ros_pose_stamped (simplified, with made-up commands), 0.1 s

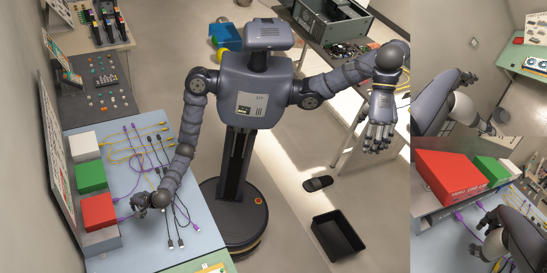R 468 -418 103, 8 -11 -99, -58 -82 5, 18, tips 15 24 124, 15 71 125, 6 43 74, -10 40 64, -21 39 59. L 450 303 704, 0 0 -100, -100 0 0, 96, tips 15 12 123, 21 -106 124, 4 -106 125, -13 -107 122, -28 -104 102. Base. Camera 1191 -116 1423, -67 -4 -74, -11 99 5
right_pose: {position: {x: 0.4680, y: -0.4181, z: 0.1026}, orientation: {x: 0.951, y: -0.301, z: 0.055, w: 0.042}}
right_gripper: {position: 0.0181}
right_thumb: {thumb_x: 0.0149, thumb_y: 0.0238, thumb_z: 0.1241}
right_index: {index_x: 0.0151, index_y: 0.0707, index_z: 0.1249}
right_middle: {middle_x: 0.0062, middle_y: 0.0431, middle_z: 0.0741}
right_ring: {ring_x: -0.0099, ring_y: 0.0404, ring_z: 0.0642}
right_little: {little_x: -0.0213, little_y: 0.0388, little_z: 0.0593}
left_pose: {position: {x: 0.4504, y: 0.3030, z: 0.7037}, orientation: {x: 0.707, y: -0.707, z: 0.000, w: 0.000}}
left_gripper: {position: 0.0960}
left_thumb: {thumb_x: 0.0150, thumb_y: 0.0120, thumb_z: 0.1231}
left_index: {index_x: 0.0211, index_y: -0.1057, index_z: 0.1242}
left_middle: {middle_x: 0.0040, middle_y: -0.1062, middle_z: 0.1253}
left_ring: {ring_x: -0.0126, ring_y: -0.1069, ring_z: 0.1215}
left_little: {little_x: -0.0282, little_y: -0.1044, little_z: 0.1022}
base: {forward: 0.0000, left: 0.0000, turn_left: 0.000}

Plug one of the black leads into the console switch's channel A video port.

right_pose: {position: {x: 0.4804, y: -0.3781, z: 0.1009}, orientation: {x: 0.984, y: -0.167, z: 0.052, w: 0.026}}
right_gripper: {position: 0.0183}
right_thumb: {thumb_x: 0.0150, thumb_y: 0.0236, thumb_z: 0.1241}
right_index: {index_x: 0.0149, index_y: 0.0705, index_z: 0.1249}
right_middle: {middle_x: 0.0061, middle_y: 0.0432, middle_z: 0.0745}
right_ring: {ring_x: -0.0099, ring_y: 0.0404, ring_z: 0.0656}
right_little: {little_x: -0.0211, little_y: 0.0388, little_z: 0.0590}
left_pose: {position: {x: 0.4508, y: 0.3024, z: 0.7038}, orientation: {x: 0.707, y: -0.707, z: 0.000, w: 0.000}}
